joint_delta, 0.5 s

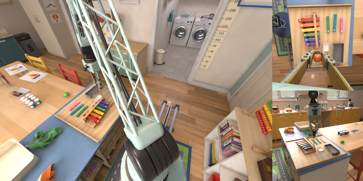R joints 31 39 109 0 32 70, 655 -382 1007, 0 0 -100, 98 -19 0, 32. Torso joints 214. Camera 17 136 1648, 32 -65 -69, -90 -44 0

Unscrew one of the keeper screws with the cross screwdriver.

R501501503498498047468
